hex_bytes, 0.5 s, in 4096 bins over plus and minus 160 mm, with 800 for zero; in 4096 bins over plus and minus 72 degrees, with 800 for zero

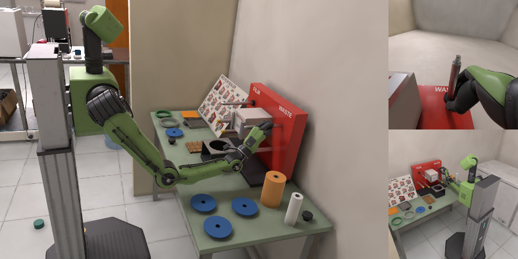R 360 511 1102, 77 -15 62, 7 -95 -32, 20, tips 15 27 124, 23 65 125, 6 61 125, -10 43 56. Base. Camera 775, 3 44 90, 100 -8 0

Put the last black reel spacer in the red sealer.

71B7F0A047E0801846F11800800800800800800800800800800800800800800800
